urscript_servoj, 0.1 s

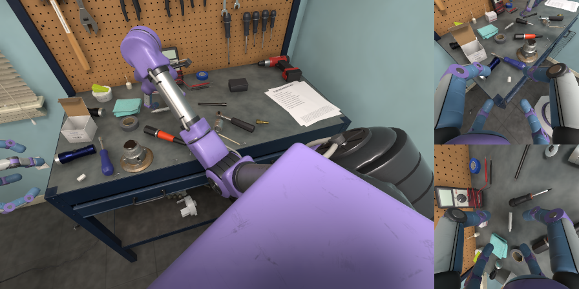R joints 35 7 99 36 -136 -68, 699 -390 1055, 41 -35 -84, -21 86 -46, 100, tips 0 -60 179, 60 0 179, 0 60 179, -59 0 179. L joints 32 4 95 100 -128 128, 657 87 1058, 20 -74 -64, -57 -62 54, 100, tips 0 60 179, 60 0 179, 0 -60 179, -60 0 179. Camera 75 -55 1526, 46 -46 -76, -71 -71 0
servoj([0.6049, 0.1135, 1.7227, 0.6332, -2.3680, -1.1807]) # right
rq_move(125) # right
set_thumb([0.000, -0.060, 0.179]) # right
set_index([0.060, 0.000, 0.179]) # right
set_middle([0.000, 0.060, 0.179]) # right
set_ring([-0.059, 0.000, 0.179]) # right
servoj([0.5577, 0.0716, 1.6510, 1.7396, -2.2420, 2.2409]) # left
rq_move(124) # left
set_thumb([0.000, 0.060, 0.179]) # left
set_index([0.060, 0.000, 0.179]) # left
set_middle([0.000, -0.060, 0.179]) # left
set_ring([-0.060, 0.000, 0.179]) # left

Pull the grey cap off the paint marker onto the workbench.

halt
